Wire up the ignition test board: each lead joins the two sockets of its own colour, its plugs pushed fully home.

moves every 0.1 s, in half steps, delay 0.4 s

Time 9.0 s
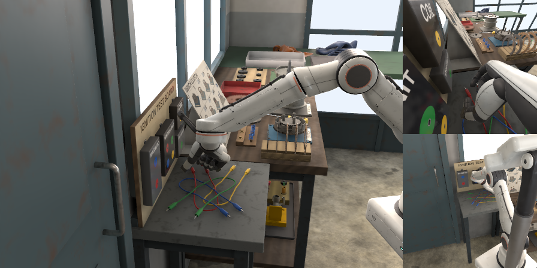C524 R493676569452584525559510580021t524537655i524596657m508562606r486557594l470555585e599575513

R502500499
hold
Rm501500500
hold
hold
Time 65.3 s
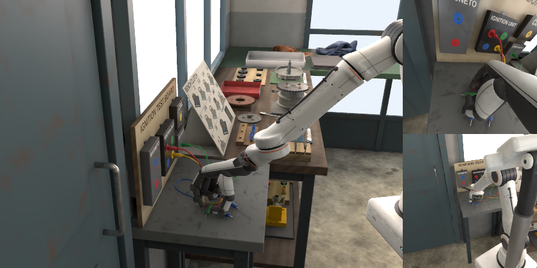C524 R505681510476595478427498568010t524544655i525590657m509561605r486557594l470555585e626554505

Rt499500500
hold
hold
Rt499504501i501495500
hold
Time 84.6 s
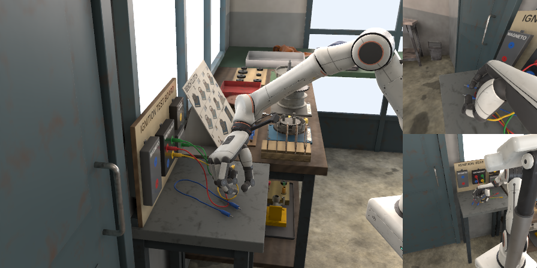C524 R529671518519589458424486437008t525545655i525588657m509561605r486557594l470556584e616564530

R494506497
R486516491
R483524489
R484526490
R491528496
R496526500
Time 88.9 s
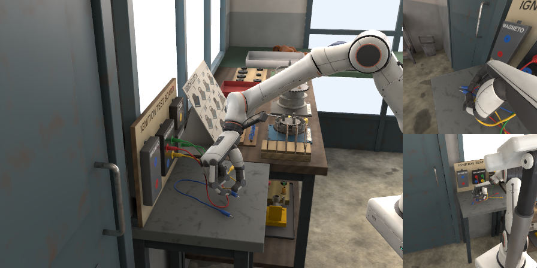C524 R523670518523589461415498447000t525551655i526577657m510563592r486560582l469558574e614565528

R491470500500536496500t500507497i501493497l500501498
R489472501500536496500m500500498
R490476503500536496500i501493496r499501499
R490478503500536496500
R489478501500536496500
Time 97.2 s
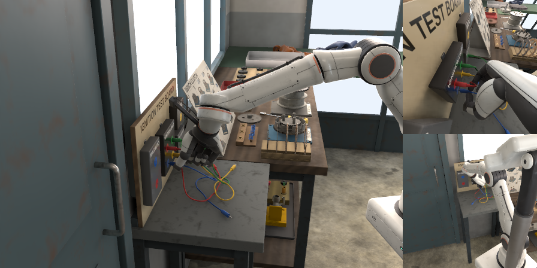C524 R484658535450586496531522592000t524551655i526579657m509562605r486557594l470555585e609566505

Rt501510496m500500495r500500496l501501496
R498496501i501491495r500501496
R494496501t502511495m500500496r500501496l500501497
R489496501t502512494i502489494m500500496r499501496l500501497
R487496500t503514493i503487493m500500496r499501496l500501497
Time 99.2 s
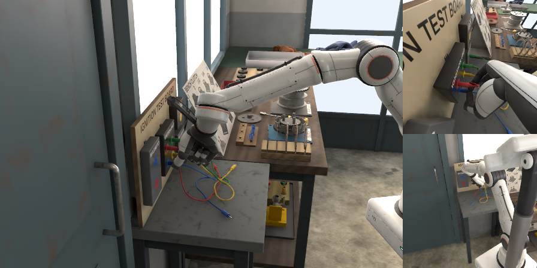C524 R482658535449586496531522592000t524554655i526578656m509564589r486561579l469559572e608566505

Ri500497499m500499504r500499502
R502498499t501501499i500499499m500499506r500498503l501499502
R500498500t500498499i499504500m500500506r500497505l500499505
Rt500496500i499506500m499499511r500497510l501498509
R504498500t500496500i499506500l501498508
R504500500m499500507r500500506
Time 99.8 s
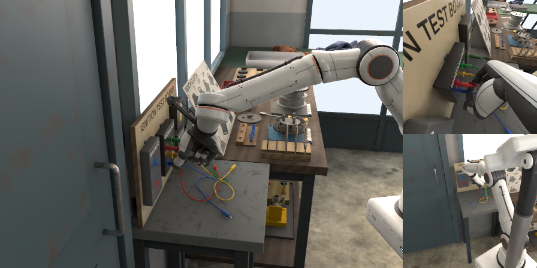C524 R483658535450586496531522592000t524554655i526578657m509563591r486560581l469559574e608566505

R504500503i500502500r500500503l500500502
Rm500500502r500500502l500499502
R504500503
hold
hold
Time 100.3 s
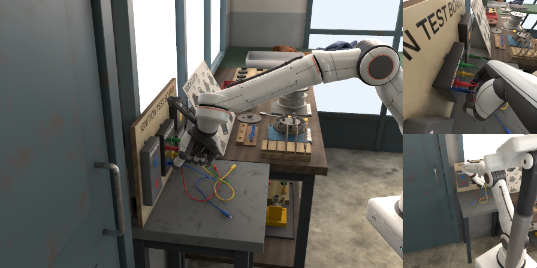C524 R483658535450586496531522592002t524549655i525585657m509562603r486557592l470556583e608566505

hold
Rt500505500i500495500
hold
Rt500505500i500495500
Rt501503500i501494500
Rt500498500
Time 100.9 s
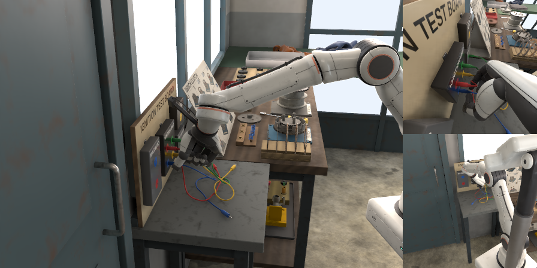C524 R483658535450586496531522592003t524549655i525585657m509561605r486557594l470555585e608566505

Ri501494499
Rt500503498i500496497
Rt502512495i502490494m500500497r500501497l501501497
Rt502516493i502487492m500500495r500500496l501501496
Rt502510495i502491495r500500496
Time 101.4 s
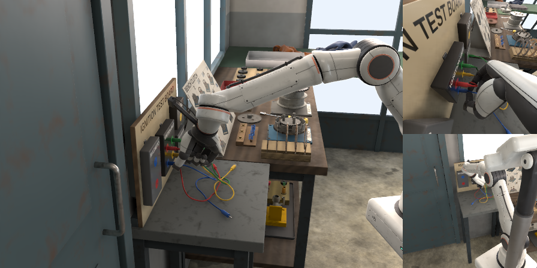C524 R483658535450586496531522592000t524553655i526578658m509561605r486557594l470555585e608566505

R503498501t501509496i501492496m500500495r500500496l501501496
Rm500500496r500500496
Rm500500496r500500496l501501497
R500496500i502492496m500500496r500501496l500501497
R496496502m500500496r500501496l500501497
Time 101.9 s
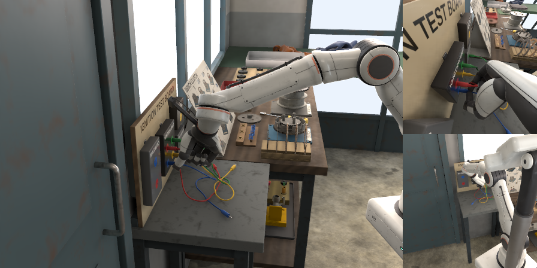C524 R483658535450586496531522592000t524554654i526576656m509561600r486557590l470556581e608566505

R494496501m500500496r499501496l500501497
R489496501t502511495i501490494m500501496r499501496l500501497
R487496500t503513494i502488493l500501497
R485496501t504515493i503486492m500502498r500502498l500501498
R483496502t504516492i503484491m500502498
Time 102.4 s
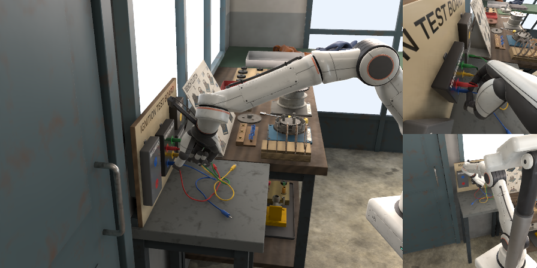C524 R483658535450586496531522592000t523554654i527576656m509562594r486558584l470558576e608566505

R480494501t504518491i501482490r500502499
R477488499r499502499
Ri501482490
R482492505
R482494505
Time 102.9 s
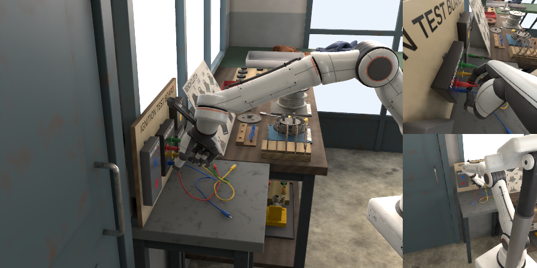C524 R483659535450586497533523592000t523555653i531576656m509564589r486560580l469559573e607567505

R483498502
hold
R482498500
hold
hold
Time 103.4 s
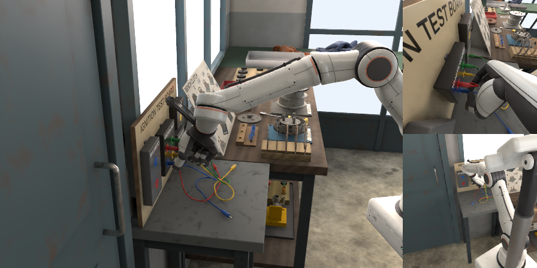C524 R482658535450586497532523592000t521556653i526577656m509564589r485561579l469560572e606567505

R491498500t506514493i503485492
R502498499t505510496i502489495r500501499l500500499
R504498500t504507497i501492497
R504498500t503505498i500494498
Rt503504498i501495498l501500500
R504500498t503503499i501496499l501500501
Rt502502499i500498499m500499503r500499503l501499503
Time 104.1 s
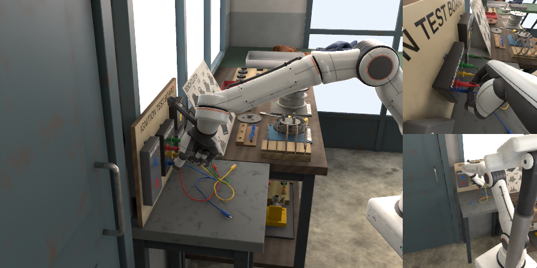C524 R482658535449586496531522592000t522556654i527577656m509564589r486561579l468560572e607567505

Rm500498505r500498504l501498504
Rm500500503r500499502l501499502
R502498499t501501499i500499499m500500503r500499502l501499502
R500498500t502497500i500504500m500500503r500501505l500499502
Rt501495500i499506500m500499511r500499507l501498508
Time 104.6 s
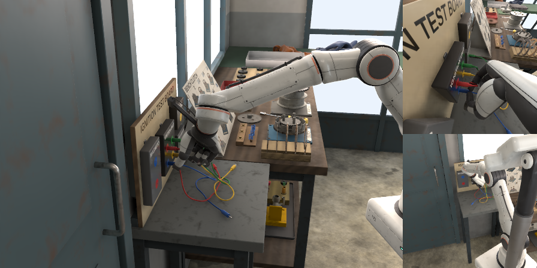C524 R483658535450586496531522592000t523554655i526577657m509564590r486561580l469559573e608566505

R504498500i499506500m500499506r500499505
Rt500497500i499505500r500499503
Rm499500503r500500503l500500503
R502498504i500502500m499499505r500500503
Rm500500503
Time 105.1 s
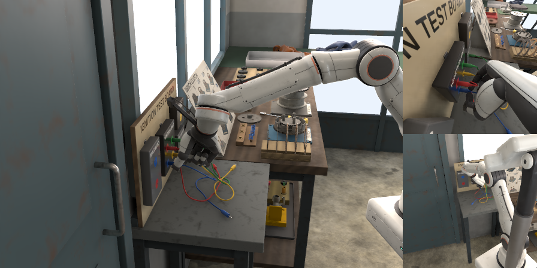C524 R483658535450586496531522592000t524551654i526582657m509562599r486560588l469556580e608566505

Rm500500503r500499502l501500501
hold
Ri499499499r500499501
Rr500499501
Rt500502500i500498500
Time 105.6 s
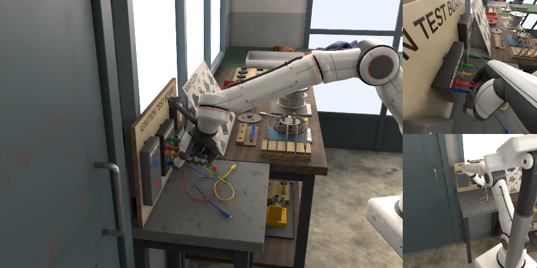C524 R483658535450586496531522592004t524549654i525586657m509561604r486559592l469556584e608566505

Rt500504500i500496500
Rt500504500
Rt500503500i500495500
R503498501t500503500i500495500
Rt500498500
Ri501495500
Ri501495500
Ri501495500
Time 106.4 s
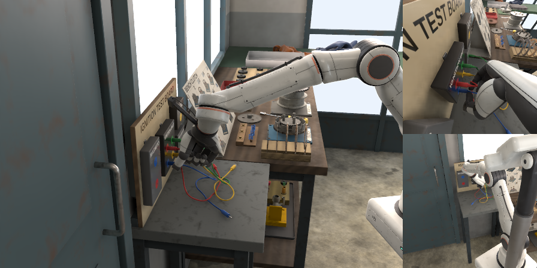C524 R483658535450586496531522592000t524552654i526582657m509561606r486557594l470556585e608566505

Ri500494499
Rt501508497i501493496m500501498r500500498l500500498
Rt502516493i502487491m500500495r500500496l500500496
Rt503522490i504482488r500500496l501500496
Rm500500495r500500496l501501496
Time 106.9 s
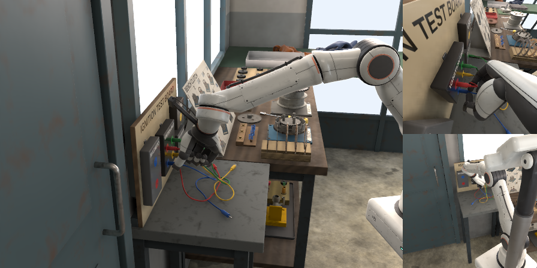C524 R483658535450586496531522592000t524551654i527576657m509561606r486557594l470556585e608566505

Rt503518491i504484490m500500495r500500496l501501496
R500496500t502514494i502487493r500500496
R498496501m500500496r500501496l500501497
R494496501t503515493i503486492m500500496r500501496l500501497
R489496501t503517491i503484490m500500496r500501496l500501497
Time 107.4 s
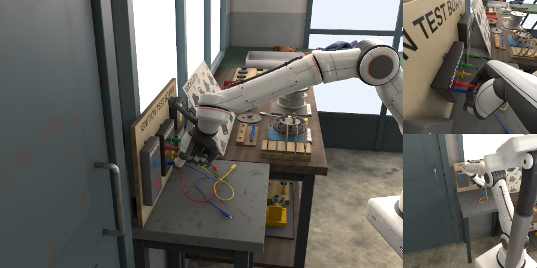C524 R483658535450586496531522592000t524554654i527574656m509562600r486557589l470556581e608566505

R487494500t504519491i504482489m500500496r499501496l500501497
R482494500t504520490i504481488m500501496l500501497
R480494501r499502498l500501498
R478494500m500502498
R477494499
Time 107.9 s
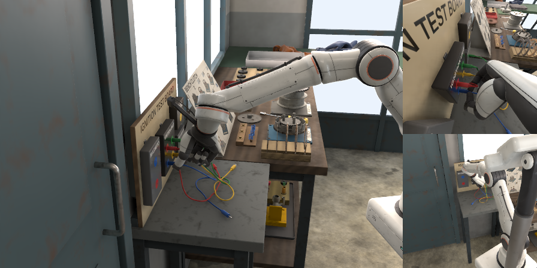C524 R483658535450587496531522592000t523554654i527575657m509562594r486558583l470558575e607567505

R478492498t506518491r500502499
R479492502
R479492504
R479494504
R479498502
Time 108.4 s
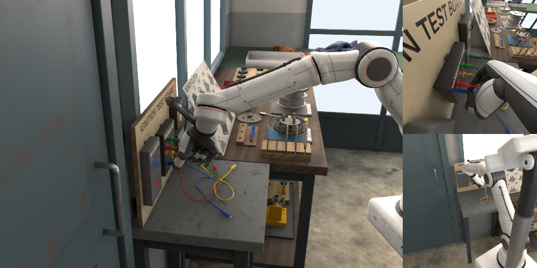C524 R482658535450586497532523592000t521556653i526576656m509564589r486560580l469559573e606568505

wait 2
R491498500t506516492i504481490
R502498499t505512495i503485493m500500499l500501499
R502498499t504508496i502489495
Rt503506497i501491496
Rt503505498i501493497l501500500
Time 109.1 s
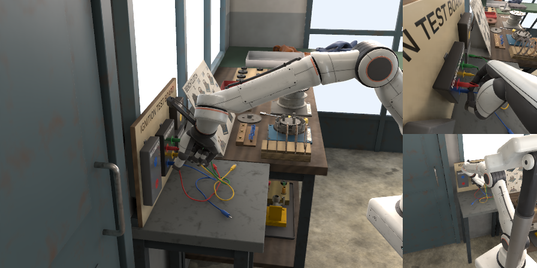C524 R482658535449586497532523592000t521556653i526576656m509564589r486561579l469559572e606567505

R499500498t503504499i501494498
Rt503503499i501495498m500500501l501499501
Rt502503499m500500503r500499501l501499502
Rt502503499i501496498r500499502
Rt502499500i500501499m500500503r500497503l501498503
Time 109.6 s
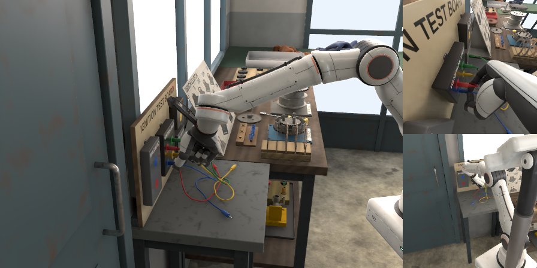C524 R483658535450586496531522592000t522554654i526576657m509564588r486561579l469560572e607566505

Rt502493500i499509499m500496507r500499505l502497505
Rt501489501i498515499m499498513r500497510l501498506
Rt501488502i498514500m499499511r500498509
Rt500494500i498511500r500499507l500499503
Ri499507500m500501503r500500503l500500502
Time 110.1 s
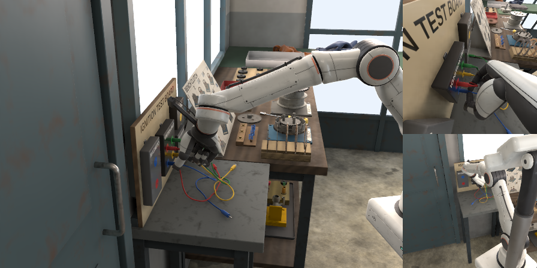C524 R483658535450586496531522592000t523553654i526577657m509564592r486559582l469558574e608566505

Rr500500502l500500502
Ri499504501l500500503
R504496503m500500501
R504494503i499502501l501500502
R506488503l501500502
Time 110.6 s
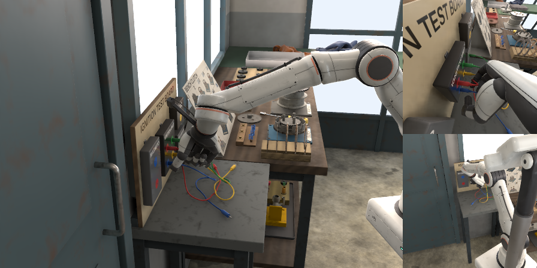C524 R482658535450586496531522593015t524541655i524593656m509562604r486557593l469556581e607567505

R513482502i500500501
R521480493
R533484481i500499500
R548484475502504499500i500497499
R562482481504508498500
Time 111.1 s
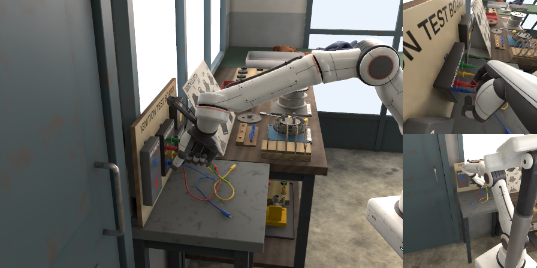C524 R483657535450586496531522592016t524542655i524595657m509562606r486557594l470556584e608566505

R572482501505512497500
R578488525506516495500
R572496548506518495500i500499500
R560502563508518494500
R549506573507518492500
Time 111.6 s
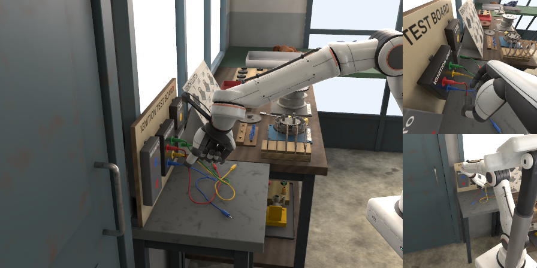C524 R495652531450586500534520592015t524541655i524593657m509562605r486557594l470556585e617560503

R545512578507518492500
R540516581508516494500
R535520581509516495500
R531526581509518495500
R526534577509518495500
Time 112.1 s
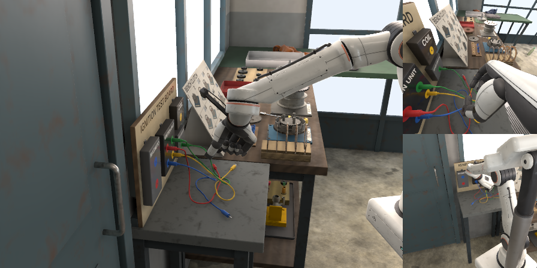C524 R512652547455588513550513586014t524542655i524592657m509562605r486557594l470556585e624555506

R520544573507518496500
R514552567507516496500
R508554550507514496500
R500550530505510497500
R498538513504506498500
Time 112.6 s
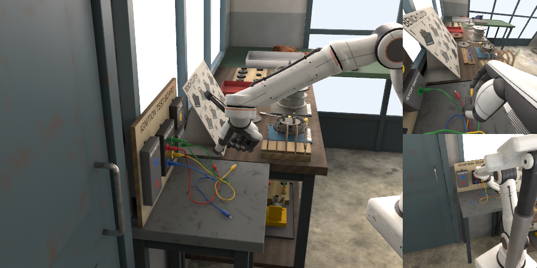C524 R521660569462589525563505578014t524542655i524592657m509562605r486557594l470556585e621557511

R498524505
R500510500
hold
R502498499
hold
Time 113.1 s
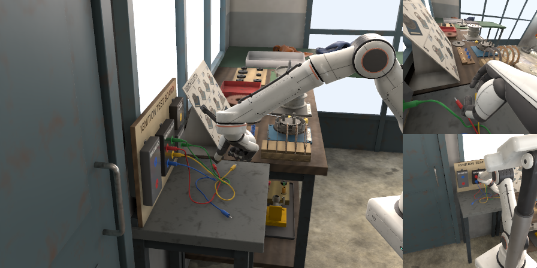C524 R522673579467589532570500572014t524542655i524592657m509562605r486557594l470556585e610565515

hold
R486504494
R470512491
R462518488
R465520489
R477522491
R491524496
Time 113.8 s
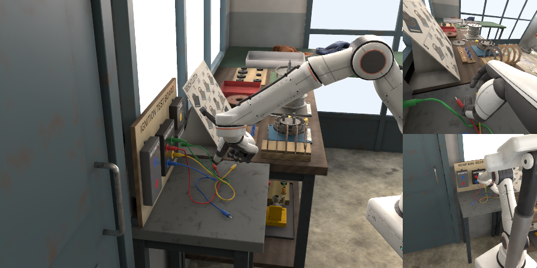C524 R520675579467589532570500572014t524542655i524592657m509562605r486557594l470556585e609566516

R497520499
R500514500
R502506499
hold
hold
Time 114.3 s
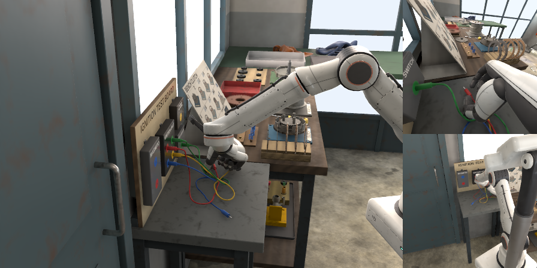C524 R513681577468589532570500572014t524542655i524592657m509562605r486557594l470556585e601573515

Rt500502500i500497500
Rt500504500i501495500
hold
Rt500503500i501495500
Rt499502500i500495500
Rt499502500i500495500
Rt499503500i500495500
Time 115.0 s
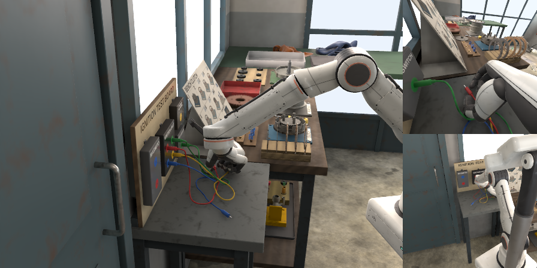C524 R512683576467589532570500572012t525543655i525590656m509562605r486557594l470556585e601574515

Rt500503500i501495500
Rt500504500i501495500
Rt500499500i500499500
Rt500502499i500497498m500500499r500500499l500500499
Rt500505498i500495497m500500496r500500496l500500496
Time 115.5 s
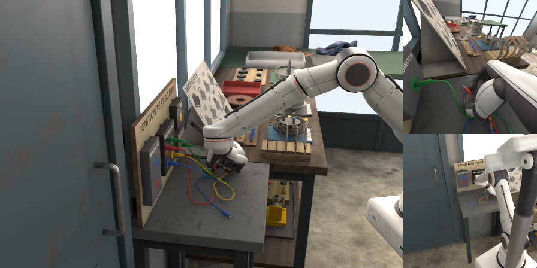C524 R512683576467589532570500572004t525547654i526583657m509562605r486557594l470556585e601574515

Rt500507498i501493497m500499495l501500496
Rm500500495r500500496l501501496
Rm500500495r500500496l501501496
R503502501m500500496r500500496
Rt501506498m500500496r500501496l501501497
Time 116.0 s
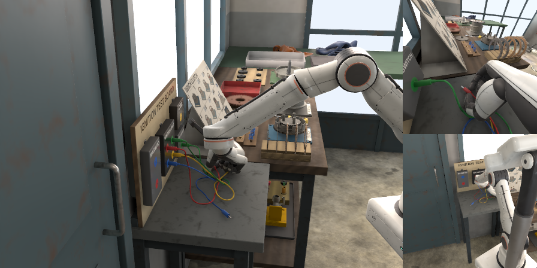C524 R512683576467589532570500572001t525549654i526580656m509562604r486557593l470556584e601574515

Ri501494497m500500496r500501496l500501497
hold
Rm500500496r499501496l500501497
Rm500501496l500501497
hold
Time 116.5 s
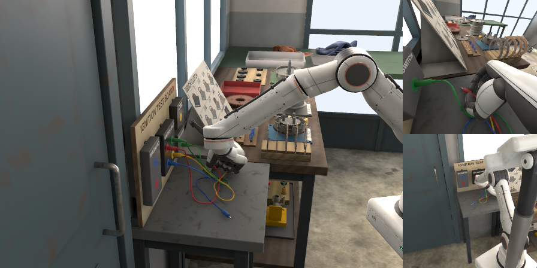C524 R512683576467589532570500572000t524550654i526579656m509562597r486557586l470557578e601574515

Rm500502498r500502498l500501498
R503500501
R503494501
R502484499m500500499r499502499
R505468497501500502500
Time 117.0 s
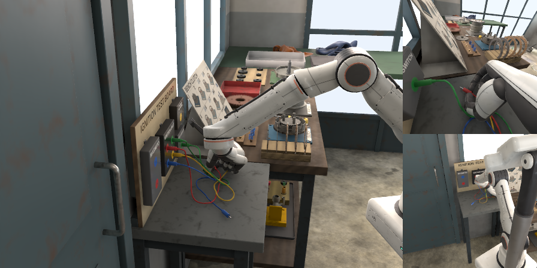C524 R512683576467589532570500572000t524550654i526579656m509563590r486558581l469559573e601574515

R511454492500500504500t501504499i501496498
R519440484499498507500t501502499i501497499m500500502r500500501l501499501
R525432474498494505500m500499504r500499503l501499503
R531430459496490502500t501503499
R532432445493486499500t501504499i500496498
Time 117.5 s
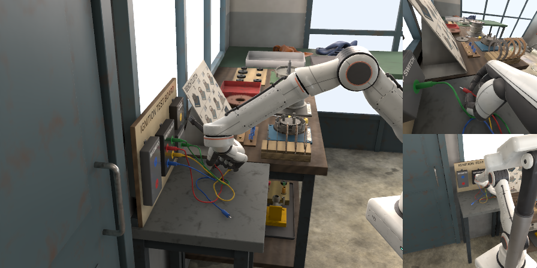C524 R512680576467589532570500572000t524550654i526578656m509564589r486561579l469560572e602572515

R528438433490482498500t501505499i500495498m500501499r500500499l500500499
R523448423490478498500t501506498m500501498r500501498
R515460416489476497500i501494497m500501497r500501497l500501498
R508468410489474497500
R495478412489474497500t501507498i501494497
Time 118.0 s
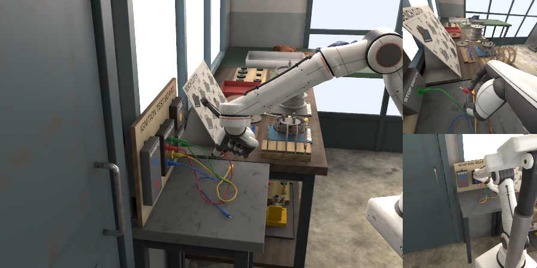C524 R519662567461588527564505577000t524550654i526579657m509563593r486560582l469559575e618559511

R484484409488472495500
R472492411488472495500
R462498414488472495500
R450504418488474495500
R442508422489476497500
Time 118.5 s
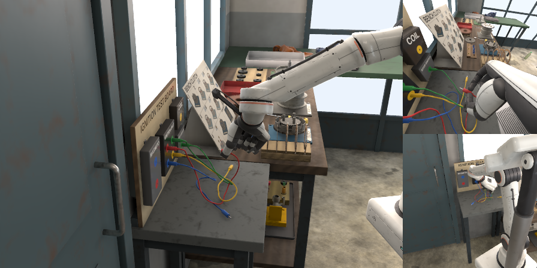C524 R521652543458590510545511589000t523550654i526578657m509564589r486561580l469560573e632552505

R434512433490478498500
R427512441491480500500
R420512451492482502500
R418512459492484502500
R425512473493488504500
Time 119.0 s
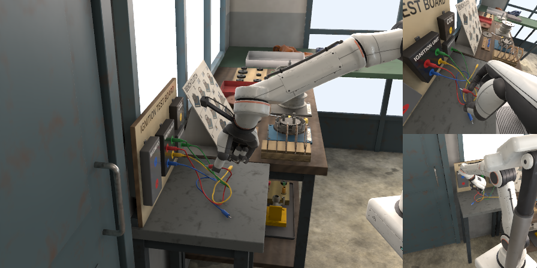C524 R510652519463593492523518596000t523551655i526578657m509564589r486561580l469560573e628554501

R439508487494492505500
R456502498497496506500
R472500503t503506497
R488500502498500505500
hold
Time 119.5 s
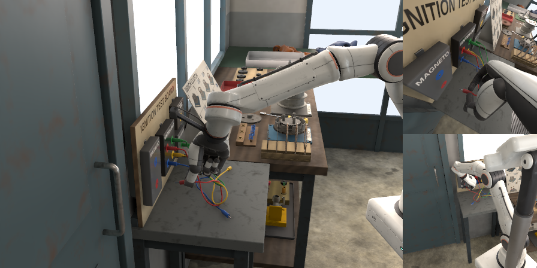C524 R489656505466592480509524597000t522551655i526578657m509564589r486561580l469560573e612563498

hold
hold
hold
hold
hold
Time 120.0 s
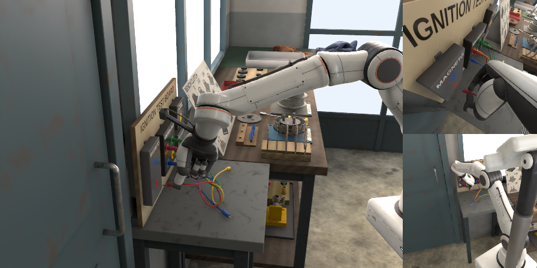C524 R482656504463590478506526596000t523551654i526578657m509564589r486561580l469560573e608566498

hold
hold
R498498501501506506500
R494500501502512512500
R493500499503512514500
